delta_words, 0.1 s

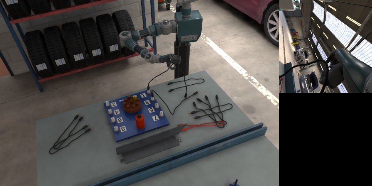R 168 1022 1340, 52 32 -79, 67 -73 15, 14, tips 17 27 106, 17 68 108, 6 43 75, -10 40 66, -22 39 60. Base. Camera 1283, -6 68 73, 100 9 0

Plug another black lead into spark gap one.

R right 19 down 10 away 1 tipaway 9 cw 2 tipright 1 open 1t500500500i500501500m500500499r500500500l500500500 B500500501
